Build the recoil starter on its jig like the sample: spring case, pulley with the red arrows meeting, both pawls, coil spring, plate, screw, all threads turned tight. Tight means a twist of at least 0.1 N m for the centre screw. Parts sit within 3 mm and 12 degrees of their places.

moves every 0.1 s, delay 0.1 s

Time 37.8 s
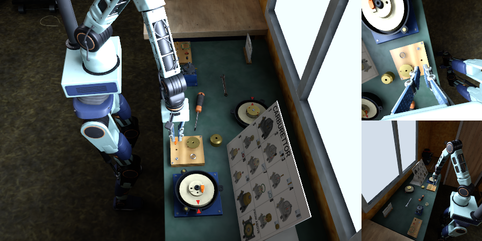C551 R488769442501600500400501494013e463625484

hold
hold
hold
hold
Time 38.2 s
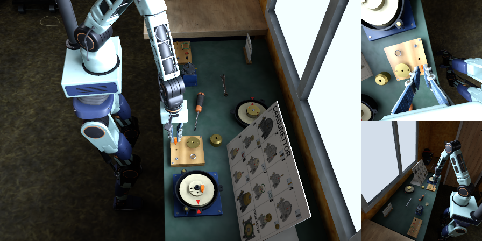C551 R488770443501600500400501494013e463626483

hold
R500507499500502501500
R500514499500504501500
R500515500
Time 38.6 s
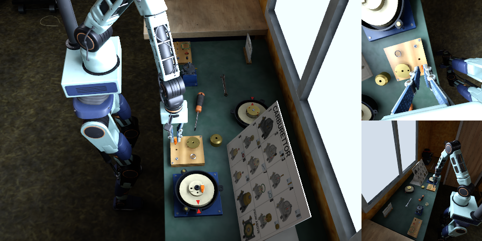C551 R488773443500600500400500497013e465628482

R500511500
R500506500
hold
hold
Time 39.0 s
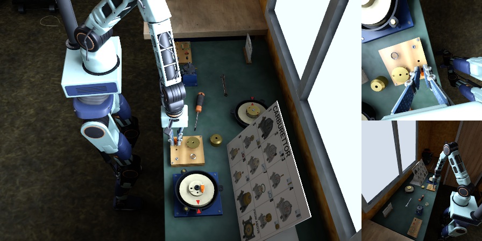C551 R488777443500600500400500498013e467630480

R500500500500501500500
hold
hold
R499500500500500500487
hold
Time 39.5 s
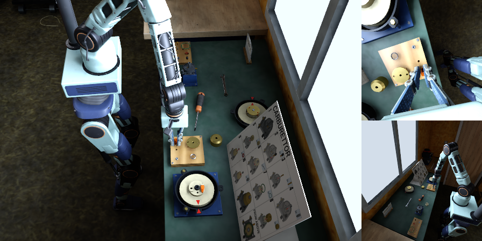C551 R488777443500600500400500499013e467630480

hold
hold
hold
hold
